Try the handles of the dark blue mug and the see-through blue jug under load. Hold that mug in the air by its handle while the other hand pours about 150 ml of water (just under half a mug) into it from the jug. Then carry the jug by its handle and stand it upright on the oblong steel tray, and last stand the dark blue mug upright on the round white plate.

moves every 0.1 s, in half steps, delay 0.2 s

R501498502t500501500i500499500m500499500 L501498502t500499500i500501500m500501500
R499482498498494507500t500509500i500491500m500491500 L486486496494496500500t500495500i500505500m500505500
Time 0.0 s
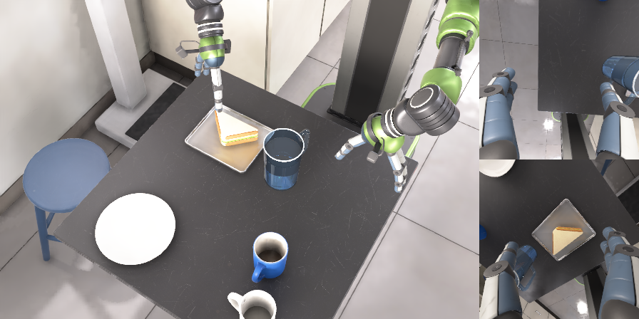C556 R475753476491598482467514594126t500425646i512574647m488574647e532692567 L567753414493599489416500554126t500575645i512426647m488426647e622687489

R496456493495482518500t500512500i500488500m500488500 L460464485483492499500
R492432488494472527500t500511500i500489500m500489500 L438446477475488500500t500495500i500505500m500505500
R489422487493468532500t500510499i500490499m500490499 L425436475469486501500t500499500i500501500m500501500
R487420485493466532500t500511500i500489500m500489500 L425436473470484503500t500493502i500505501m500505501
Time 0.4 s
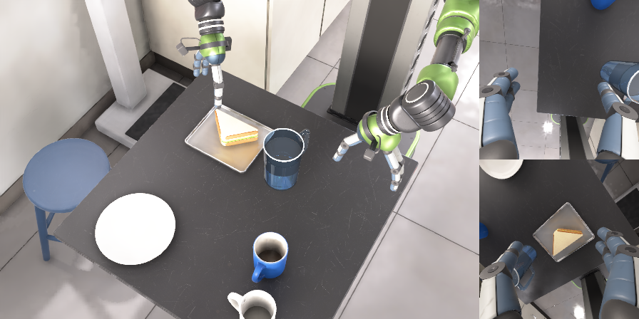C556 R475749475486597480461513591112t500435646i512564647m488564647e532692567 L563750412494598484414503551123t500571646i512431647m488431647e621687489

R487420485491466532500t500511500i500489500m500489500 L425436473468484506500t500499500i500501500m500501500
R489420485491466532500t500512500i500488500m500488500 L425434473468486506500t500493501i500505501m500505501
R489420485491468532500t500511500i500489500m500489500 L425434473469486508500t500489502i500509502m500509502
R489420485491468532500t500511500i500489500m500489500 L425434475468486510500t500499500i500501500m500501500
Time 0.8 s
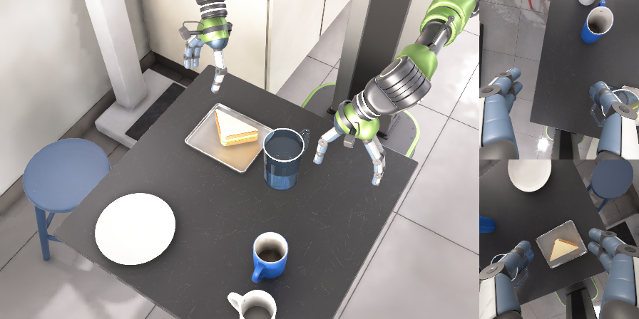C556 R472735472473592472442508581087t500447646i512552647m488552647e533692568 L550739407495594466410510542115t500566647i512434647m488434647e617687491

R489418485491468532500t500511500i500488500m500488500 L425434475469488514500t500505499i500497499m500497499
R489418487489466533500t500512500i500488500m500488500 L426434477469490516500t500508498
R489420487489466533500t500512500i500488500m500488500 L428434477470490518500
R487420485489466533500t500512500i500488500m500488500 L428434477470490518500
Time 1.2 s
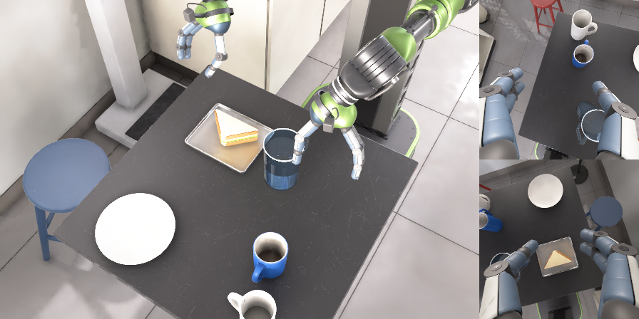C556 R469719469461583459425498566058t500462646i512537647m488537647e533692567 L535726401492584447406511532114t500566646i512435647m488435647e612686491

R487420485489468533500t500504499i500496499m500496499 L428434479471492520500
R487420485489468533500t500513496i500489497m500489497 L426434479471492522500
R488420487489468533500t500504499i500497499m500497499 L426434479472494524500
R491436490491474526500t500512497i500491498m500491498 L445446484477494520500
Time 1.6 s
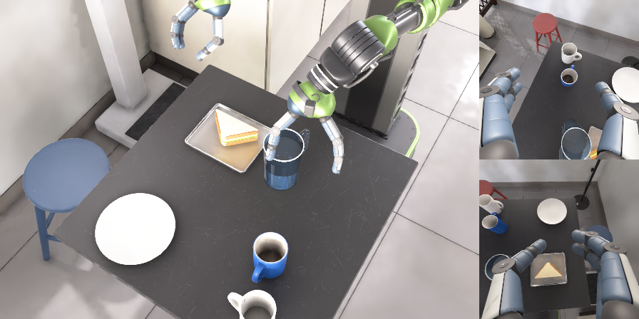C556 R467705466456571446415486551037t500472645i512527646m488527646e531692566 L522715396487573433403506525117t500568646i512434647m488434647e607684491

R496462493t500497501i500502501m500502501 L468468491
Rt500504500i500497500m500497500
Rt500495503i500503502m500503502
Ri500502501m500502501
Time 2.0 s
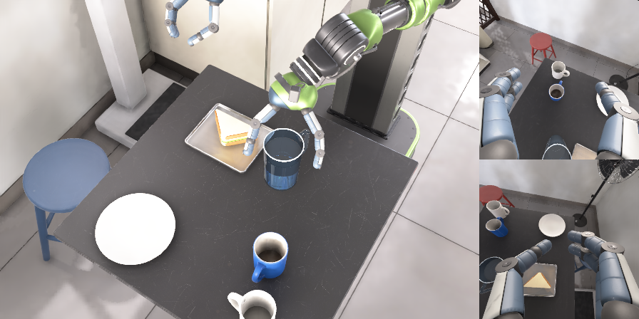C556 R465697464455564438412478541026t500479644i512522645m488522645e529691565 L515708394483565426402500522117t500568646i512434647m488434647e605683490

Rt500496501
hold
hold
R503498503 L503498503
hold
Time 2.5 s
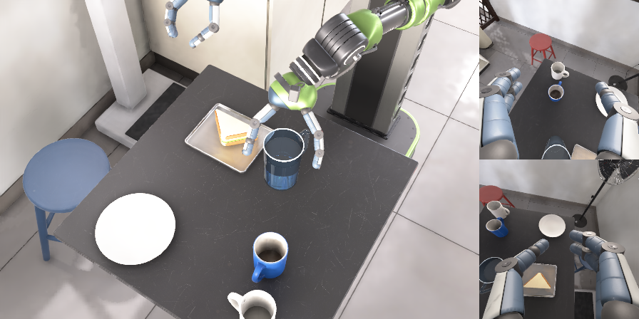C556 R465697464455564438412478541032t500475645i512524646m488524646e529691564 L515708394483564425402500522117t500568646i512434647m488434647e604683490

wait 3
R503500501 L503500501
R503506501e499508498 L503506501e499508498
R503516501e499518498 L503516501e499518498
R503528501e499532498 L503528501e497530499
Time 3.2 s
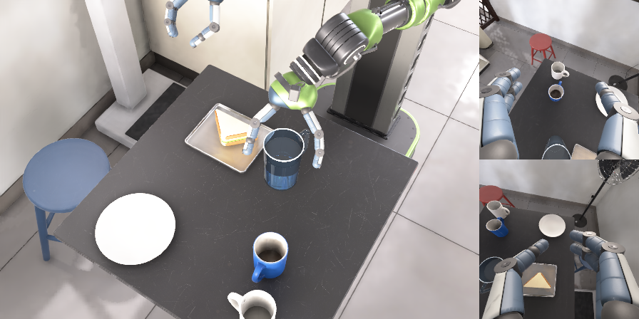C556 R465697464455564438412478541032t500475645i512524646m488524646e529691565 L515708394483564425402500522117t500568646i512434647m488434647e605683490

R501538502e497542499 L503538501e497540499
R501548502e499548498 L503548501e497548499
R501558502e500552500 L503558501e499550498
R503560501e503552501 L503560501e499550498
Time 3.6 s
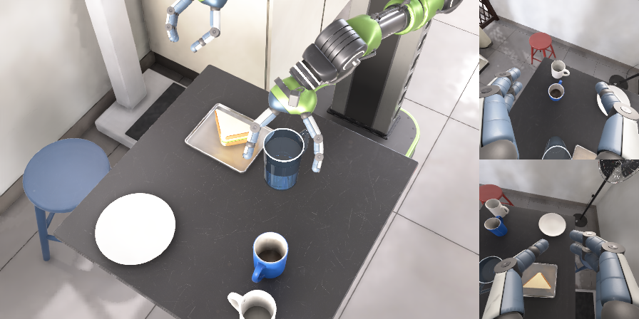C556 R465702464455564438412478541032t500475645i512524646m488524646e529695565 L515712394483564425402500522117t500568646i512434647m488434647e605688490

R503556501e500552500 L503556501e499550498
R503554501e500552500 L503554501e497550499
R503552501e499552498 L503552501e497550499
R503550501e499552498 L503550501e497550499
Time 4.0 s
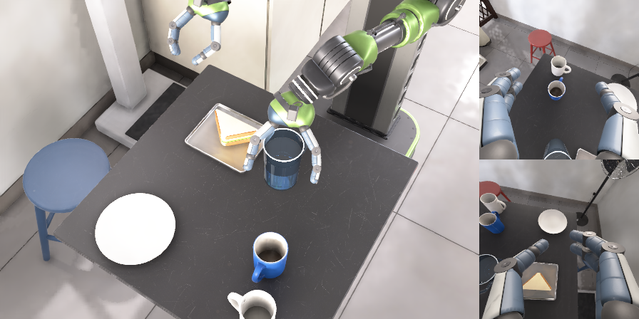C556 R465712464455564438412478541032t500475645i512524646m488524646e530704565 L515723394483564425402500522117t500568646i512434647m488434647e605696491

R503550501e499552498 L501550502e497550499
R503548501e497552497 L501548502e497550497
R503550501e499552498 L501550502e497552499
R503552501e499552498 L503552501e497552499
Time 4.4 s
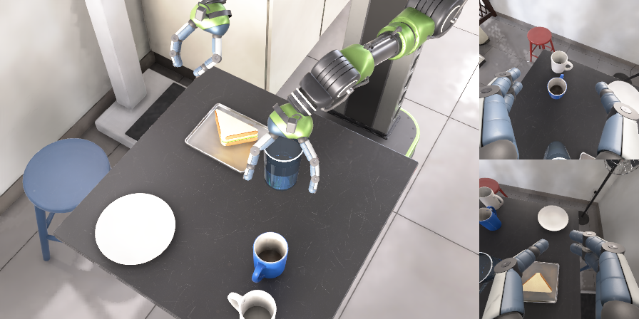C556 R465722464455564438412478541032t500475645i512524646m488524646e530716565 L515733394483564425402500522117t500568646i512434647m488434647e605708491

R501550502e499552498 L503550501e499552498
R501548502e497552499 L503548501e499552498
R501550502e497552499 L503550501e497552499
R503550501e499552498 L503550501e497552499
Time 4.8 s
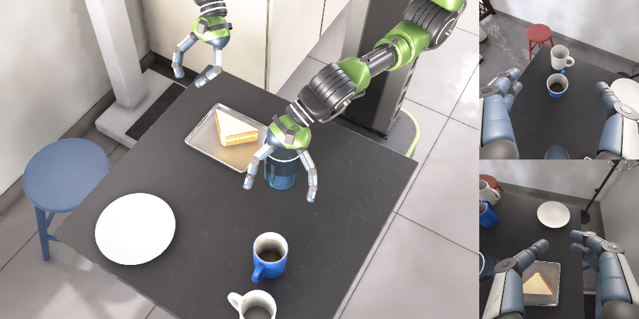C556 R465730464455564438412478541032t500475645i512524646m488524646e530722565 L515741394483564425402500522117t500568646i512434647m488434647e605714491

R503552501e499552498 L503552501e497552499
R503552501e499552498 L503552501e497552499
R503552501e499552498 L503552501e497552499
R503552501e499552498 L501552502e497552499
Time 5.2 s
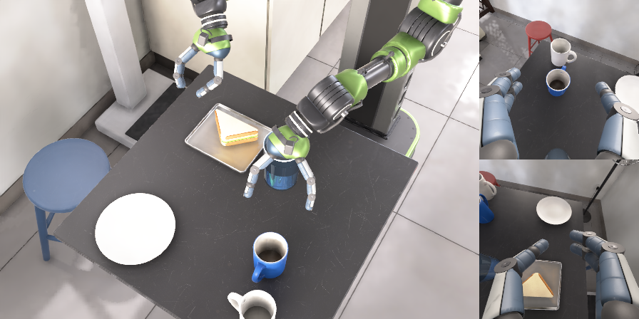C556 R465739464455564438412478541032t500475645i512524646m488524646e530732565 L515750394483564425402500522117t500568646i512434647m488434647e605724491

R503550501e499552498 L501550502e497552497
R503550501e499552498 L501550502e497552497
R503550501e499552498 L503550501e497552499
R501548502e497552497 L503548501e499552498
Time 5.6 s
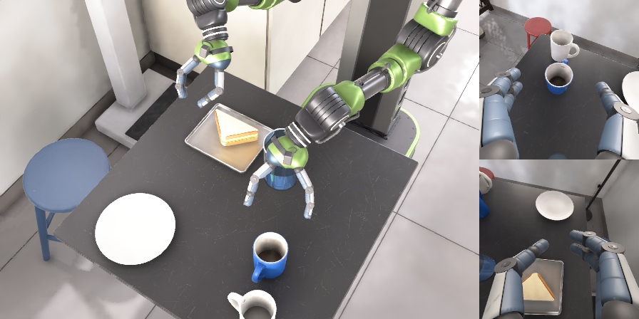C556 R465748464455564438412478541032t500475645i512524646m488524646e530741565 L515759394483564425402500522117t500568646i512434647m488434647e605733491

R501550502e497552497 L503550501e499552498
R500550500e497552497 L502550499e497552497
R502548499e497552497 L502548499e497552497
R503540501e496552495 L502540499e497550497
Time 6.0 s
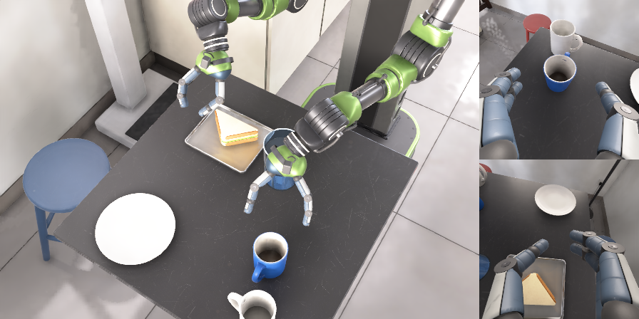C556 R465758464455564438412478541032t500475645i512524646m488524646e530752565 L515769394483564425402500522117t500568646i512434647m488434647e605744491

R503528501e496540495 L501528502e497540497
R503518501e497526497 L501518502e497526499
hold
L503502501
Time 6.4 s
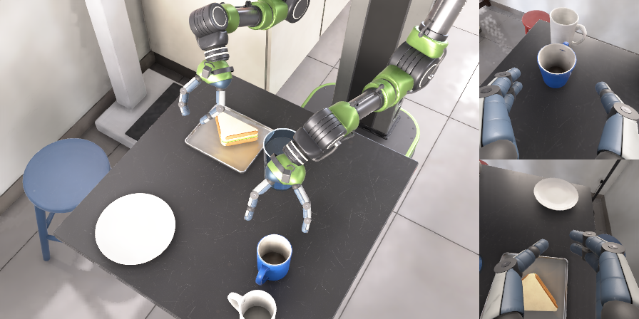C556 R465765464455564438412478541032t500475645i512524646m488524646e529758565 L515776394483564425402500522117t500568646i512434647m488434647e605750490

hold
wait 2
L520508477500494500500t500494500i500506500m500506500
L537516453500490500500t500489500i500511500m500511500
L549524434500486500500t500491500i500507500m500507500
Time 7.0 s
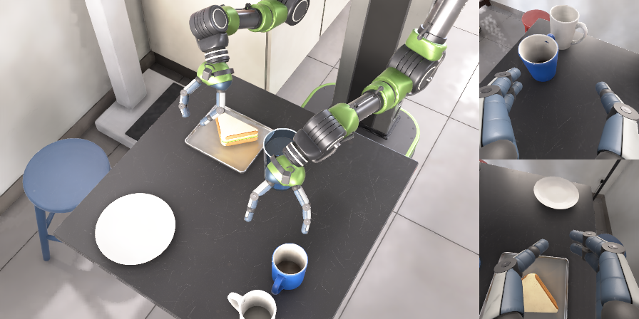C556 R465766464455564438412478541032t500475645i512524646m488524646e529760565 L515776394483564425402500522117t500568646i512434647m488434647e605752490

L544530432500488500500t500493501i500505501m500505501
L528536435t500499500i500502500m500502500
R501498502 L511540440t500494500i500505500m500505500
L501540449498498501500t500484500i500513500m500513500
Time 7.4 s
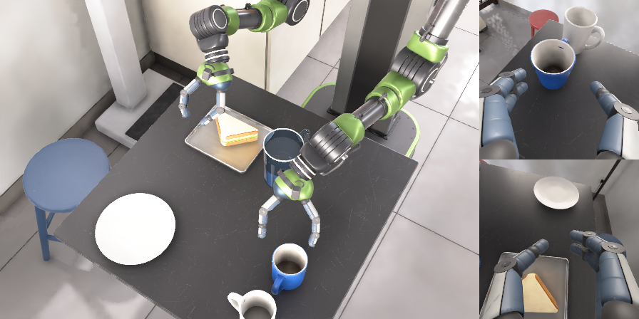C556 R465766464455564438412478541032t500475645i512524646m488524646e529760565 L522780385488564425401500516098t500558646i512442647m488442647e605751487

L498532459t500499500i500501500m500501500
L499520475t500504499
L501508489500500500500t500509499
L502502499i500497499m500497499
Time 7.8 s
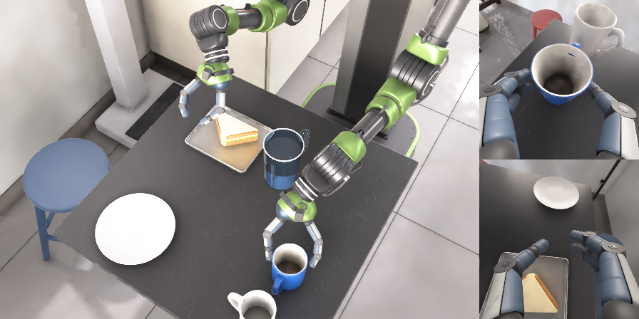C556 R465766464455564438412478541032t500475645i512524646m488524646e529760565 L522787375489564424401500514080t500548646i512451647m488451647e602747481

hold
hold
R500504500497490511500 L501502497t500495500i500505500m500505500
R500508500494482521500 L500504494
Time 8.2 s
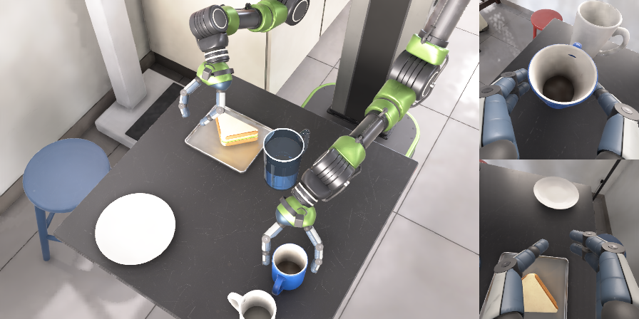C556 R465766464455564438412478541032t500475645i512524646m488524646e529760565 L523788373489564424401500514094t500556646i512445647m488445647e602746479

R498512501492474528500 L500504492t500495500i500505500m500505500
R498512501490472528500 L500502494t500495500i500505500m500505500
R496512501490472528500 Lt500495500i500505500m500505500
R497512499488472529500 L501500502t500495500i500505500m500505500
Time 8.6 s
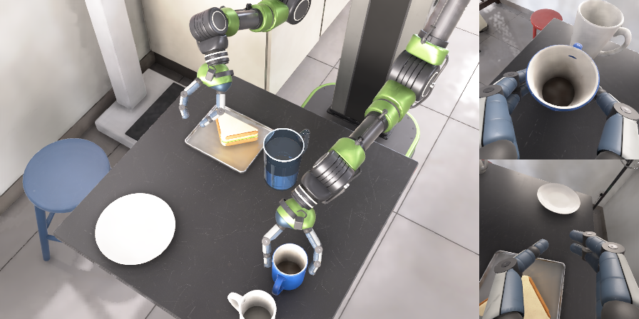C556 R465767464455557431411469533032t500475645i512524646m488524646e530760566 L522789372489564424401500514084t500552645i512450647m488450647e601745479

R496512499489472531500 L502498506500508500500t500495500i500505500m500505500
R496512499489472531500 L503498510500516500500t500501500i500505500m500505500
R497512499489472531500 L505500515500528500500t500501500i500505500m500505500
R497512499488472529500 L505500522500538500500t500499500i500501500m500501500
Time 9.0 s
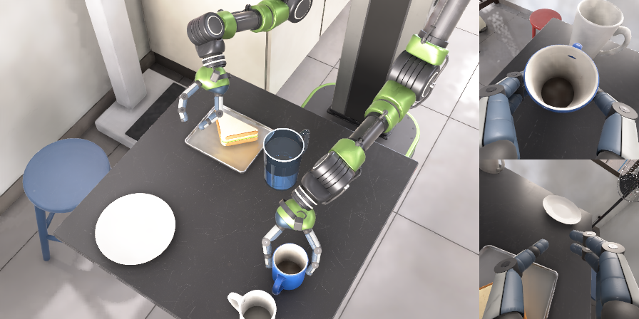C556 R464769463459544420413455520032t500475645i512524646m488524646e532761569 L522789372488564424401500516074t500547645i512455647m488455647e601745478

R496512499488472529500 L505498523500544500500t500487499i500506500m500506500
R496512499488472529500 L503498524500548500500t500475497i500514499m500513499
R496512499488474529500 L505498523501548502500t500469494i500522497m500521497
R496512499488474529500 L503498524501548502500i500523497m500522497
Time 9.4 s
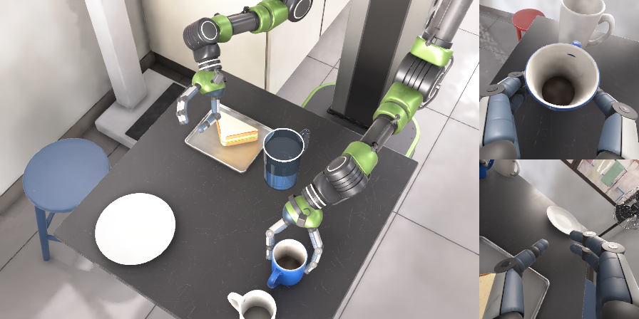C556 R464771462466531411420441510032t500475645i512524646m488524646e532761570 L522790376472564429407501537072t500546645i512456647m488457647e605747479

R496512499489474531500 L505498522501548502500t500471494i500525496m500525496
R494512500487474531500 L503498522500548500500i500526496
R495512497486474529500 L503498522500546500500
R495512497486474529500 L503496522500546500500
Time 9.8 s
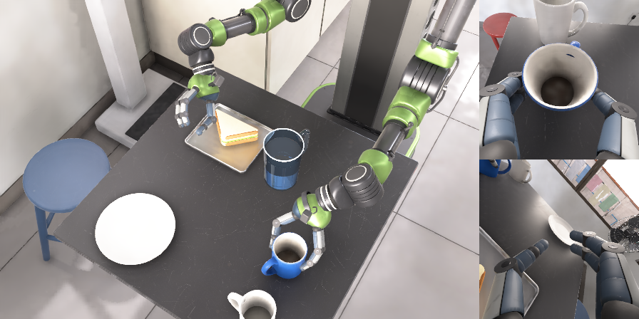C556 R463773462476520405430428503032t500475645i512524646m488524646e531761570 L522790380453564440422500562070t500543645i512456647m488457647e608747476

R493512498486476529500 L503496522503546501500
R494512500486476529500 L505496522503546501500
R498508501490484522500 L505496522501546502500
L503498522500546500500
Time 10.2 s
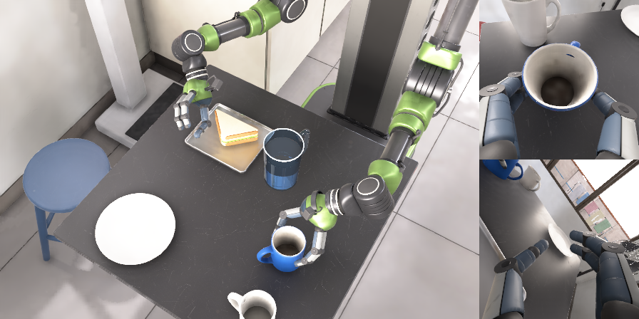C556 R462776461490507401446416499032t500475645i512524646m488524646e527760568 L522790384436564457444500583070t500544645i512456647m488457647e609743469

L503498518500540500500
L502496514502530499500
L503496510502518499500
hold
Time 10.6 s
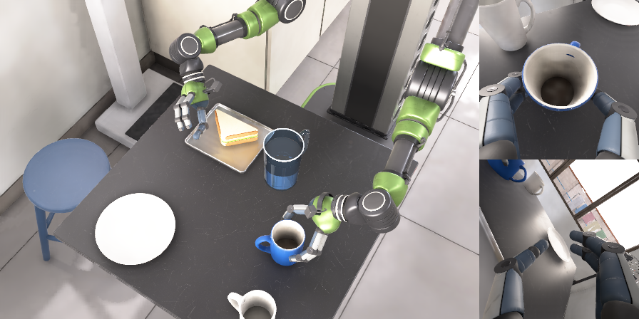C556 R462776461494504400450413499032t500475645i512524646m488524646e527760568 L522790388428564473466500594070t500544645i512456647m488457647e607737462

hold
R501498502
hold
hold
hold
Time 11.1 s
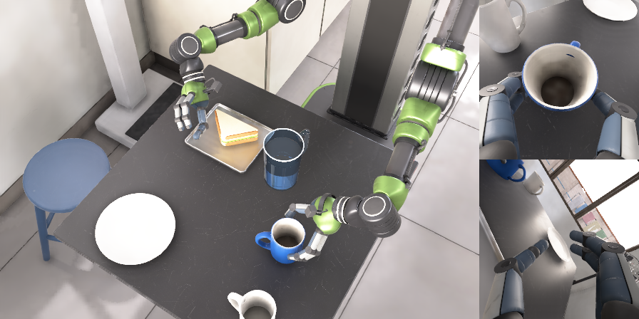C556 R462776461494504400450413499032t500475645i512524646m488524646e527760568 L522790388427565477469500595070t500544645i512456647m488457647e606735460

hold
L501496502
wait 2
Lt500485499i500513499m500513499
L501498502t500500499i500501500m500500501
Lt500502500i500499500m500499500
Lt500502500i500497500m500497500
Lt500503500i500496500m500496500
Lt500507500i500492500m500492500
Lt500516500i500485500m500485500
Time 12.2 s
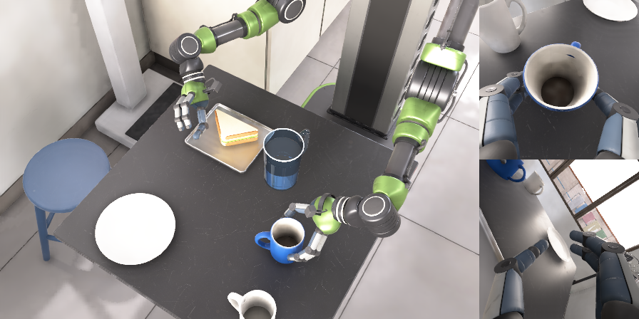C556 R462776461494504400450413499032t500475645i512524646m488524646e526760568 L522789388427564476469500595076t500547645i512454647m488454647e606735460

Lt500518501i500482500m500481500
Lt500515501
hold
hold
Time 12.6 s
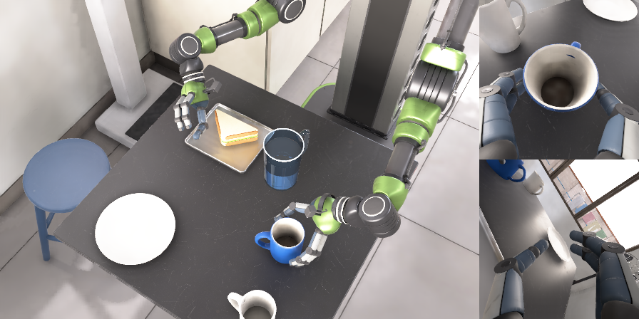C556 R462776461494504400450413499032t500475645i512524646m488524646e526760568 L522789388427564476469500595107t500563645i512438647m488438647e606735460

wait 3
L514486506
L537466511
L553452517499500498500
L558446517500502494500
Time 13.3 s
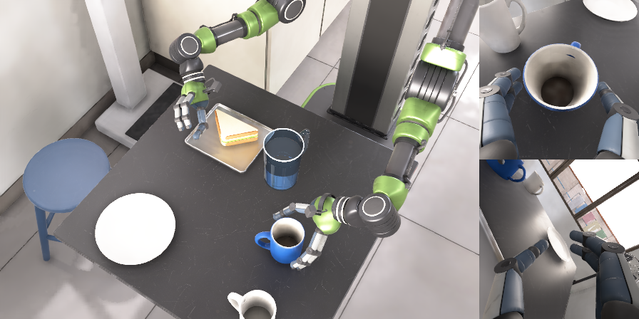C556 R462776461494504400450413499032t500475645i512524646m488524646e526760568 L523789388427564477469500595117t500568646i512434647m488434647e607735461

L543450510502504485500
L525458499502504474500
L507466489503504463500
L494472487503504457500
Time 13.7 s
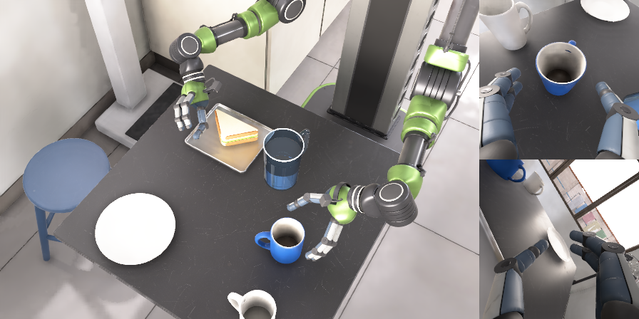C556 R462776461494504400450413499032t500475645i512524646m488524646e526760568 L531781391429567477470501595117t500568646i512434647m488434647e612741466

L484476490502504453500
L475480500500502452500
L468482510495500451500
L460484521493498452500
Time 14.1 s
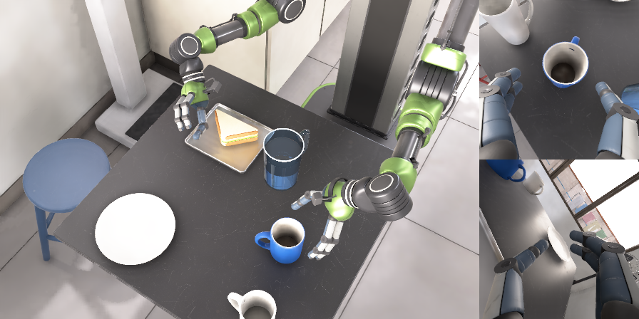C556 R462776461494504400450413499032t500475645i512524646m488524646e526760568 L532777389446582480473506596117t500568646i512434647m488434647e606734460

L455486531489498453500
L450490541488496454500
L447492550486496454500
L445494557482494455500
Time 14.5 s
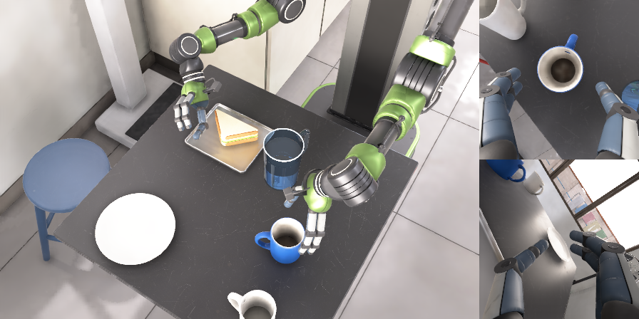C556 R462776461494504400450413499032t500475645i512524646m488524646e527760568 L526774391472593477476516596117t500568646i512434647m488434647e594726458

L443494566480492458500
L443496572477490459500
L442496577473490462500
L446498582470490463500
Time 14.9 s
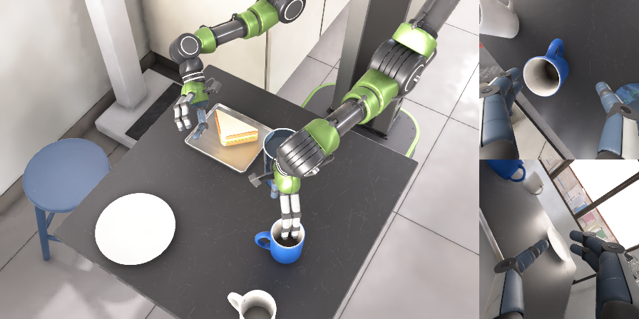C556 R461776461494504400450413499032t500475645i512524646m488524646e527760568 L517774400498595468479531593117t500568646i512434647m488434647e582721464

L450498587468490466500
L455496592467488468500
L463498596464488472500
L471496595461486475500
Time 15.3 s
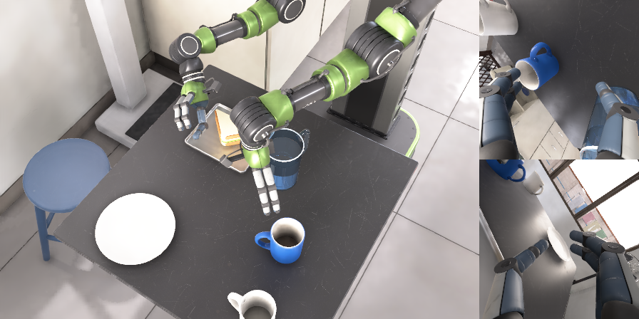C556 R461776461494504400450413499032t500475645i512524646m488524646e527760568 L507773413521586453483550585117t500568646i512434647m488434647e570717474

L483498598460486479500
L493496597459486482500
L505496597457488484500
L519494595457488489500
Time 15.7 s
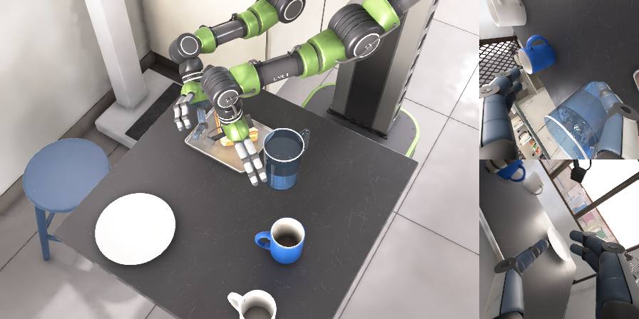C556 R461776461494504400450413499032t500475645i512524646m488524646e527760568 L502773428538569438486570570117t500568646i512434647m488434647e562716486

L535494592455488491500
L551492589454486494500
L566492584453486498500
L584490581454488500500
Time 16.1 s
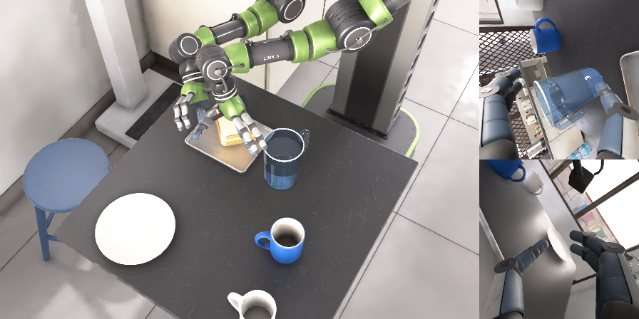C556 R461776461494504400450413499032t500475645i512524646m488524646e527760568 L504772444548548427488587549117t500568646i512434647m488434647e563724500

L598492572454488502500
L602496564457490503500
L588508548465490503500
L563524528473494502500
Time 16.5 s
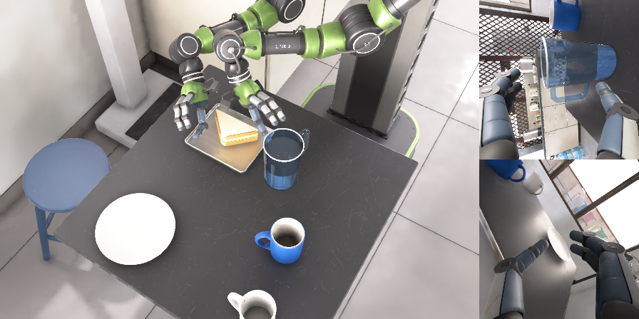C556 R461776461494504400450413499032t500475645i512524646m488524646e526760568 L516770458554527420486596523117t500568646i512434647m488434647e575739511

L537542509484496501500
L515556493
L503552489496498501500
L501532491
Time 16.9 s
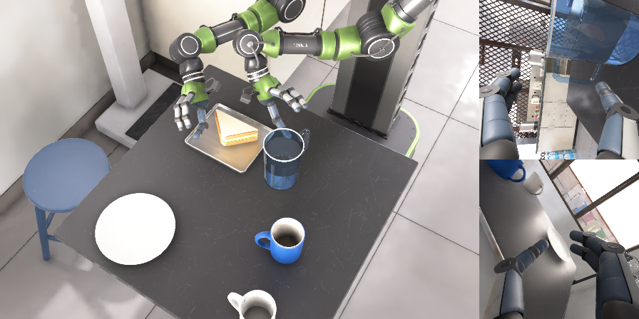C556 R461776461494504400450413499032t500475645i512524646m488524646e526760567 L529774464557513419484599504117t500568646i512434647m488434647e586748516

hold
hold
hold
hold
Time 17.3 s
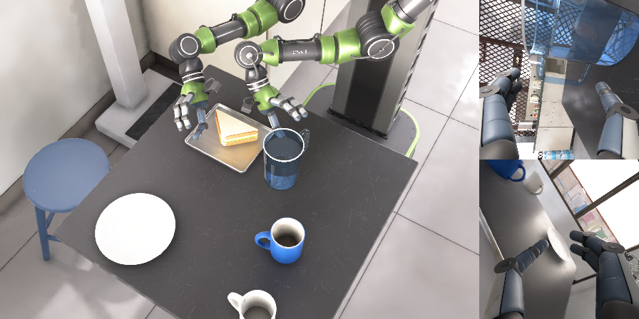C556 R461776461494504400450413499032t500475645i512524646m488524646e526760568 L528780463558512419483599503117t500568646i512434647m488434647e585747515

hold
hold
L502500499
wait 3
L508506479
L515512460500498500500
L523514447
